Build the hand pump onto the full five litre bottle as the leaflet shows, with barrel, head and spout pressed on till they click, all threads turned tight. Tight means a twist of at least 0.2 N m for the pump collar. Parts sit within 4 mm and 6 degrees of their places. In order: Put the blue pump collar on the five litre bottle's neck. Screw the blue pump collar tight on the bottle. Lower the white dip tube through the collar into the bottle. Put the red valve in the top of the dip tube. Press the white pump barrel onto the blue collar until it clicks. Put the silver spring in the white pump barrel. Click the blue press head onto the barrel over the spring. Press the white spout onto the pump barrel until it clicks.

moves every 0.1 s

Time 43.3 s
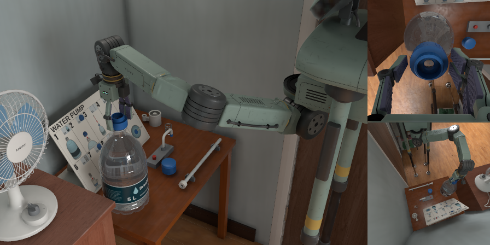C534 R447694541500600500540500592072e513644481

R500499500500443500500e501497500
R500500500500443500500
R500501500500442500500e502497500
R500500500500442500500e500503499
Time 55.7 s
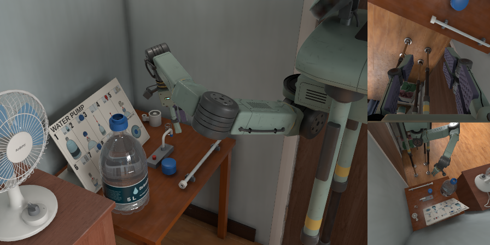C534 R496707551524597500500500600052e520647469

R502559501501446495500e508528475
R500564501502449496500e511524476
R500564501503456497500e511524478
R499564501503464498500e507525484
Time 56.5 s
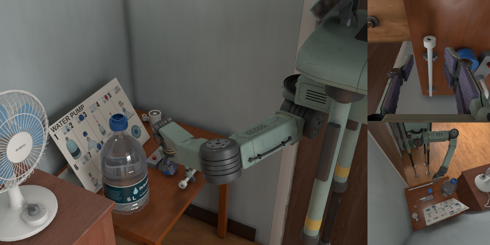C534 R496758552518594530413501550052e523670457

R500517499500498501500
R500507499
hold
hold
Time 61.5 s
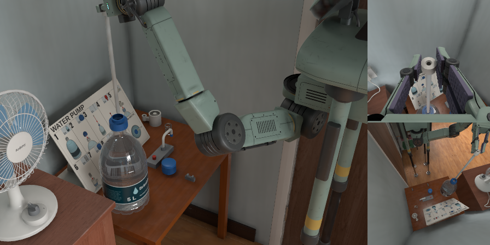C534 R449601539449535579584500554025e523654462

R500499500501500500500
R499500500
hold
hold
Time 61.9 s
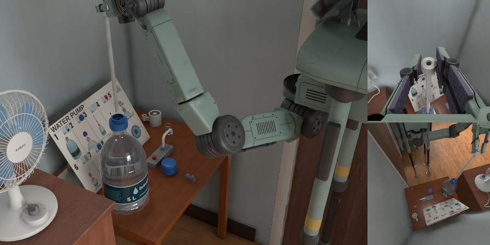C534 R448601539449534579584499554025e522654462

hold
R500505501
R500511501
R500515500
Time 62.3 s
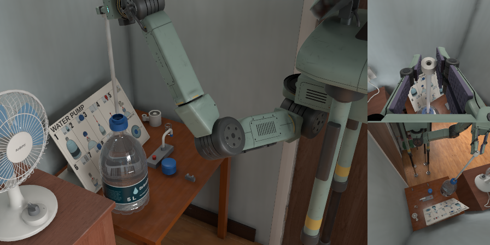C534 R448603539449534579584500555025e522656461

R500517499
R500519500
R500521500
R500529500
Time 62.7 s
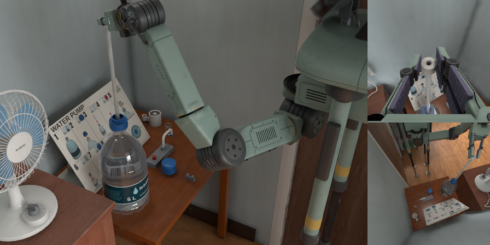C534 R448611539449534579584500555025e523663458

R500539500
R500545500
R500549500
R500547500e506541495
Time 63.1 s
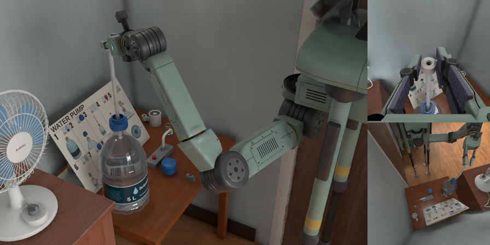C534 R448630539449534579584500555024e526678454

R500546500
R500545500
R500543500
R500542500
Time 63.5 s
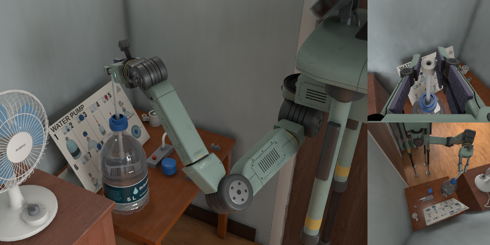C534 R448650539449534579584500555024e530694453

R500539500
R500538499
R500536500
R500535500
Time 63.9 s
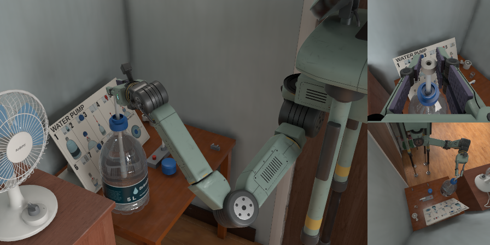C534 R448666539449534579584500555024e534707453

R500532500
R500529500
R500528500
R500523500
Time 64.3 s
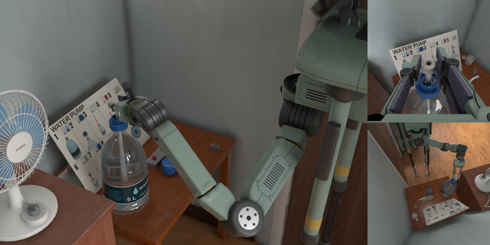C534 R448679539449534579584500555024e539717455

R501516500
R500509500
hold
hold
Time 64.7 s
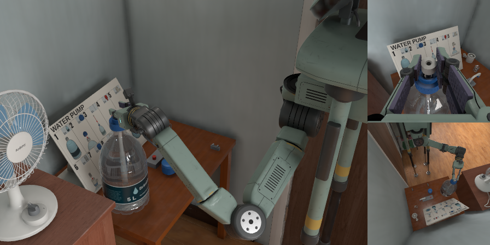C534 R448684539449534579584499554024e541720456

hold
R500500499500500500517
R500502499
hold
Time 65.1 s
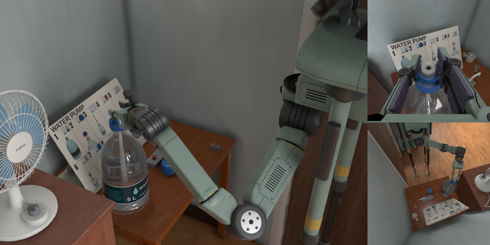C534 R448685539449534579584499555032e541720456

hold
R501500501
hold
hold
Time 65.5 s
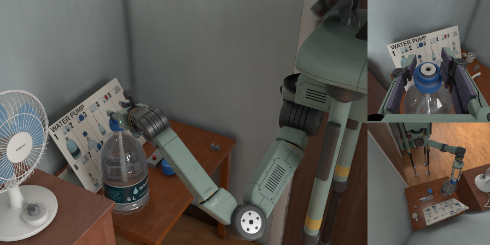C534 R448685539449534579584499554042e541720456

hold
hold
hold
hold
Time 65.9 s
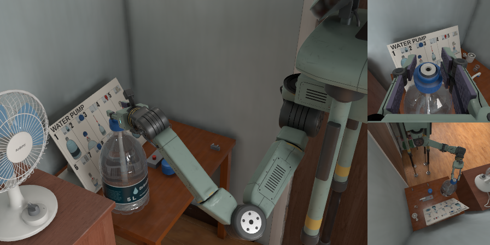C534 R448685539449534579584499554042e541720456

hold
hold
hold
R501493502499500500500
R502487506497499498496
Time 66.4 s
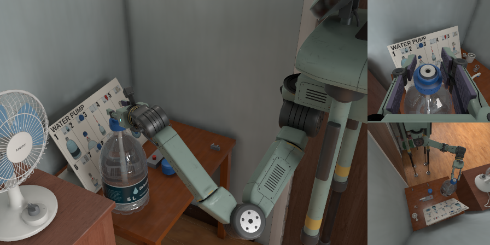C534 R449683540449535579584500555042e540719455

R507485519490496494500
R513488533483493488500
R518498548476490482500
R520508554472488478500
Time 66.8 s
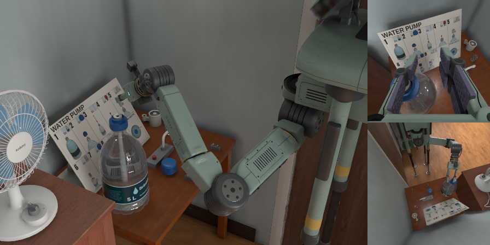C534 R454680556452566558577499564038e527695455

R522515556472487476500
R523519554474487475500
R522526551476488476500
R518533543480490479500
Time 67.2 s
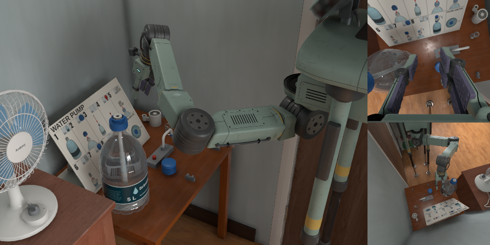C534 R463690579475595521563500577038e507664482

R514544534485492482500
R511555527489494486500
R508561518493496490500e490528528
R507564514495497493500
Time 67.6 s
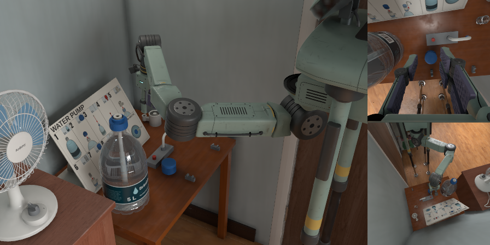C534 R467714589494600504556500583038e500668502

R504564510497498495500
R503564508498498496500
R502564505499499497500
R502564504499499498500
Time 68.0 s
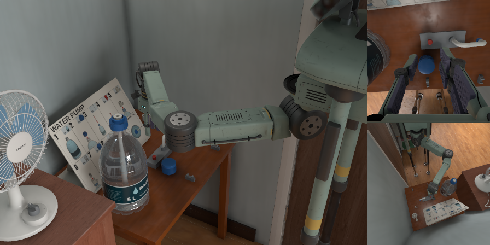C534 R469742593500600500555500584038e498682507

R501559502
R501552501500500500500
R501536500
R500523500
